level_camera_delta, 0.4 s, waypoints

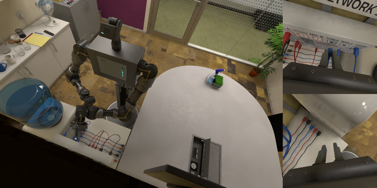R -392 1235 488, -29 92 -27, -54 7 84, 23. L -371 1071 258, -20 79 -58, -94 0 33, 13. Base. Camera 2128, 9 85 52, 99 -11 0

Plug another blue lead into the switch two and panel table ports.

R499500499500500500500 L500502497500500500487 B500500500
